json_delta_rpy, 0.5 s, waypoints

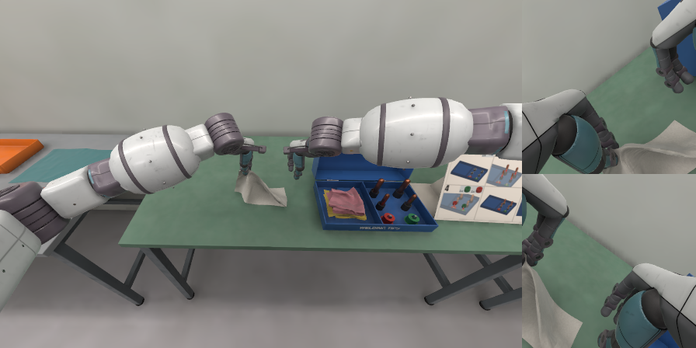R 737 -129 143, 0 3 -100, 100 10 0, 24, tips 21 36 154, 32 81 157, 3 80 157. L 743 56 149, 1 0 -100, -99 15 -1, 0, tips 21 -47 154, 30 -62 155, 6 -60 154. Base. Head 0 44. Camera 199 0 646, 72 0 -69, 0 -100 0

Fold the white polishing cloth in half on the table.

{"right": {"position": {"x": -12.8, "y": 12.5, "z": 2.1}, "rotation": {"roll": 9.8, "pitch": 0.7, "yaw": -0.4}, "grip": 0.48, "thumb": {"thumb_x": 0.8, "thumb_y": -17.6, "thumb_z": -0.6}, "index": {"index_x": -1.5, "index_y": 15.8, "index_z": -1.5}, "middle": {"middle_x": 1.9, "middle_y": 15.9, "middle_z": -1.9}}, "left": {"position": {"x": -2.4, "y": 10.0, "z": 38.2}, "thumb": {"thumb_x": 3.7, "thumb_y": -26.8, "thumb_z": -10.8}, "index": {"index_x": -1.1, "index_y": 18.0, "index_z": -7.5}, "middle": {"middle_x": 0.9, "middle_y": 7.1, "middle_z": -3.9}}, "base": {"forward": -0.1, "left": 0.0, "turn_left": 0.0}}
